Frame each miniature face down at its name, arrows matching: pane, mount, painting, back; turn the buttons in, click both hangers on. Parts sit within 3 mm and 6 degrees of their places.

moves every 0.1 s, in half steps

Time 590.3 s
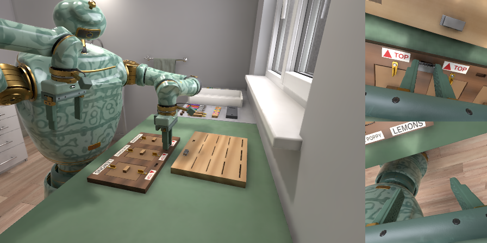C520 R416558391485599505474501403084e377494334 L486590422500600500476500403028e511544490

L500504500
L499504501
L499506501
L499508501
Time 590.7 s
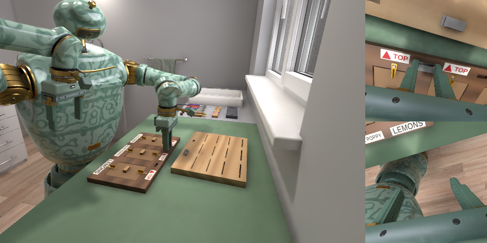C520 R416558391485599505474501403084e377494334 L486591422500600500476500403028e510545490

L499510501
L500512500
L500516500
L500522500
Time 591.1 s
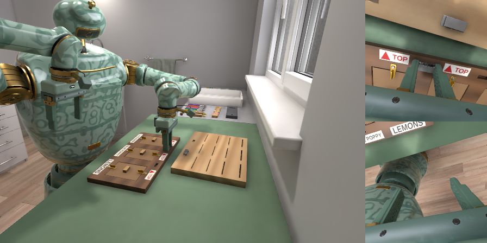C520 R415557392485599505474501403084e377494334 L486592422500600500476500403028e510545490

L499524501
L499530501
L499534501
L499540501
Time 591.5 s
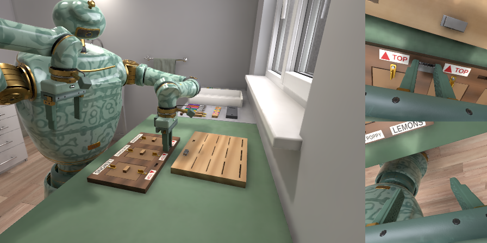C520 R415557392485599505474501403084e377494334 L486592422500600500476500403028e510545490

L500502500
hold
hold
hold
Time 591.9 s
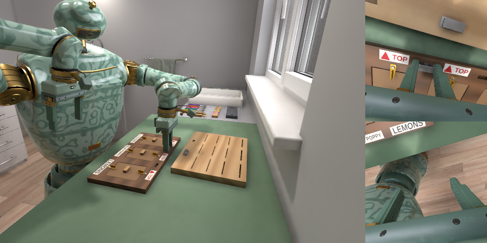C520 R416558391485599505474501403084e377494334 L486592422500600500476500403028e511545490

hold
hold
L497500503
hold
L499498501
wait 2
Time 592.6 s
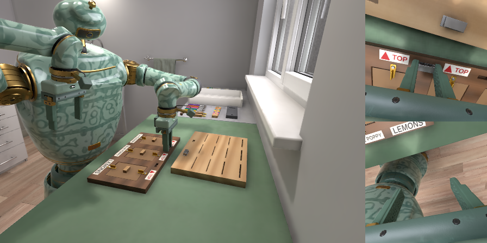C520 R416557391485599505474501403084e377494334 L486592422500600500476500403028e510545490

L499498501501500501513
L499496501
hold
hold
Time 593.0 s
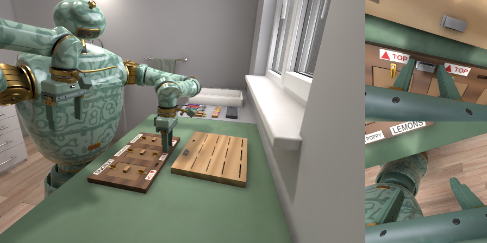C520 R416557391485599505474501403084e377494334 L486592422500600500476500403041e510544490

L499490501
L497470500
L514458491499502499506
L540458476500504500500
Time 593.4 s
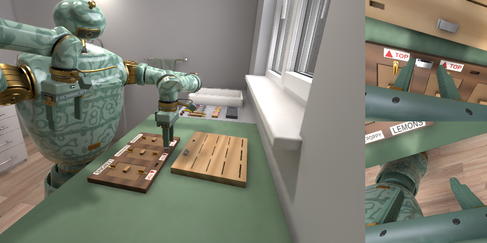C520 R416557391485599505474501403084e377494334 L488585421500600500475500403041e511540490

L562464466501504501507e497486479
L574472459500504500500e494494471
L563490465500504500500e494502473
L537508479e495512482
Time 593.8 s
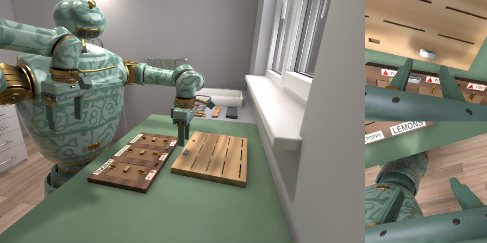C520 R416558391485599505474501403084e377494334 L502581413499600501472500404048e510538484

L517514493500502497500
L505508497
L500502500
hold
hold
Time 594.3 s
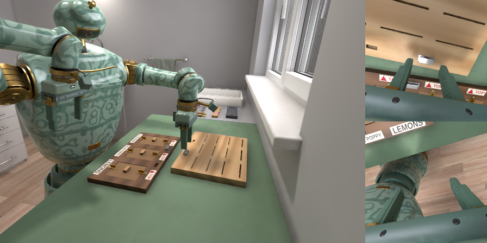C520 R416558391485599505474501403084e377494334 L504583412500600501471501404048e510540483

L499516501499500501493
L499534499497500500491
L500536500497500500500
L499528501
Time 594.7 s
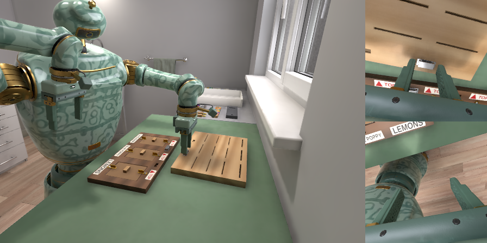C520 R416558391485599505474501403084e377494334 L504588412500600499471499404039e509544484

L499514501
hold
hold
L499500501500500500461
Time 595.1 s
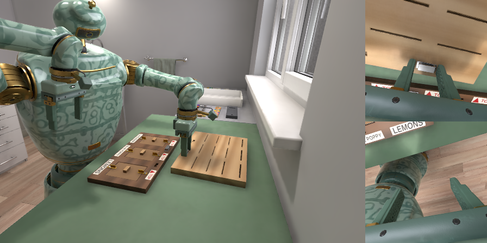C520 R416558391485599505474501403084e377494334 L504590412500600499471499404039e509545485

hold
hold
hold
L500498500
L500488500
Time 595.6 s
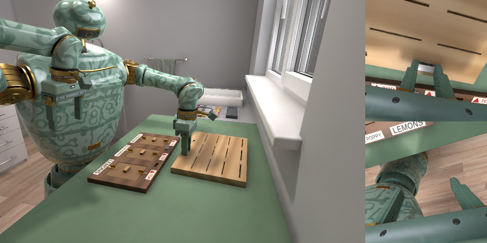C520 R416558391485599505474501403084e377494334 L504590412499600499471499404028e509545485

L499474499
L494456498
L484446491
L451464465500498500500e492476458
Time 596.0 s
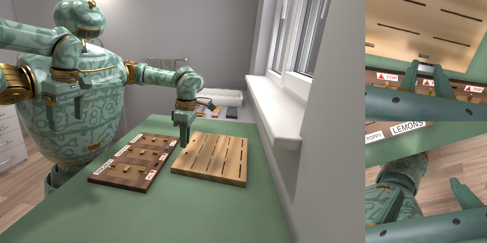C520 R416558391485599505474501403084e377494334 L502582411500600499471499404028e510539483

L415492439500494500500e479492428
L404506431501494499500e469494417
L410508436500496500500
R499500501 L436516457
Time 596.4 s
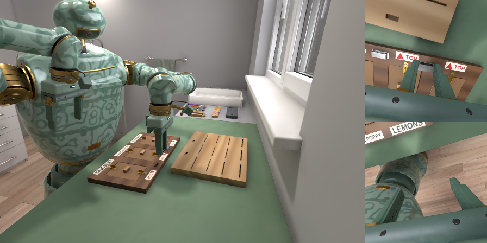C520 R416557391485599505474501403084e377494334 L483582398500600500475500403028e504537467

L467522477499498501500
L488516492
hold
L499500501
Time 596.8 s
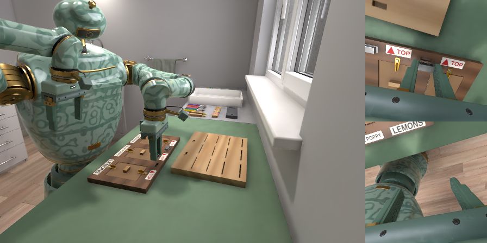C520 R416558391485599505474501403084e377494334 L479585395499600500476500403028e502539463

hold
hold
L500504500
L500508500
L499510501
